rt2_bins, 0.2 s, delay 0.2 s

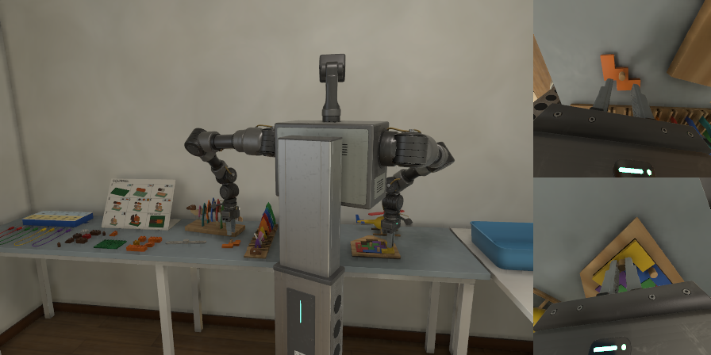R 496 -112 786, 0 0 -100, -99 11 0, 13. L 196 594 813, 0 0 -100, 97 23 0, 33. Base. Camera -1116 -506 1450, 81 54 -21, 55 -83 -2

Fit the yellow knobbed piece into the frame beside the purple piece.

0 129 128 128 128 128 128 255 128 128 128 128 128 128 180 128 128 128
